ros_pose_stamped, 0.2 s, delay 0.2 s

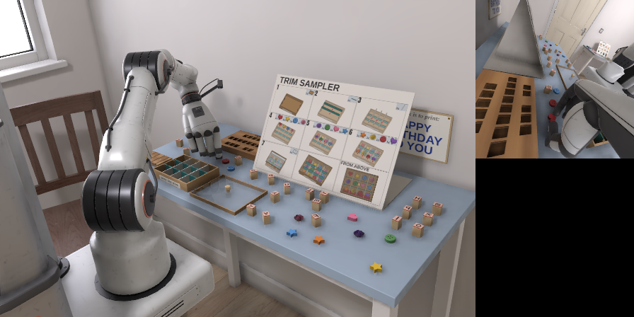R 585 297 3, 9 -10 -99, -52 -85 4, 4, tips 24 47 155, 25 83 157, 9 61 105, -14 57 94, -30 56 84. Base. Camera -289 -693 623, 63 64 -43, 68 -73 -8
pose: {position: {x: 0.5853, y: 0.2968, z: 0.0030}, orientation: {x: 0.961, y: -0.268, z: 0.057, w: 0.037}}
gripper: {position: 0.0041}
thumb: {thumb_x: 0.0243, thumb_y: 0.0470, thumb_z: 0.1548}
index: {index_x: 0.0253, index_y: 0.0832, index_z: 0.1572}
middle: {middle_x: 0.0091, middle_y: 0.0615, middle_z: 0.1050}
ring: {ring_x: -0.0139, ring_y: 0.0569, ring_z: 0.0937}
little: {little_x: -0.0303, little_y: 0.0555, little_z: 0.0843}
base: {forward: 0.0000, left: 0.0000, turn_left: 0.000}

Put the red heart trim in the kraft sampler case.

pose: {position: {x: 0.5849, y: 0.2971, z: 0.0050}, orientation: {x: 0.961, y: -0.268, z: 0.057, w: 0.037}}
gripper: {position: 0.0005}
thumb: {thumb_x: 0.0244, thumb_y: 0.0508, thumb_z: 0.1530}
index: {index_x: 0.0264, index_y: 0.0800, index_z: 0.1544}
middle: {middle_x: 0.0091, middle_y: 0.0615, middle_z: 0.1003}
ring: {ring_x: -0.0139, ring_y: 0.0570, ring_z: 0.0895}
little: {little_x: -0.0293, little_y: 0.0555, little_z: 0.0803}
base: {forward: 0.0002, left: 0.0001, turn_left: 0.000}
